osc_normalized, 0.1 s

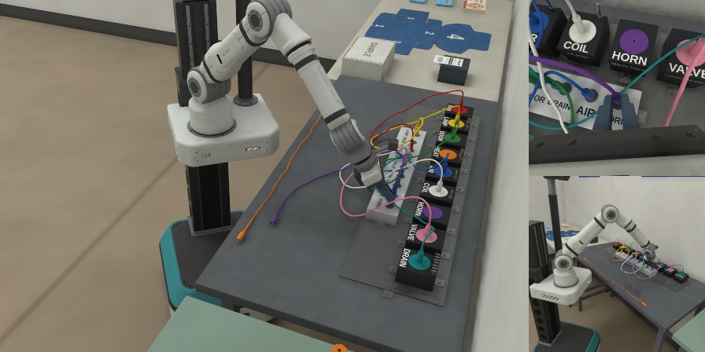R 610 383 76, 19 55 -82, 95 -33 0, 12. Base. Camera 1651 -252 994, -78 21 -59, 26 96 0

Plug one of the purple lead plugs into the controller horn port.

[-0.005, 0.033, -0.005, 0.000, 0.000, 0.000, 0.99, 0.000, 0.000, 0.000]
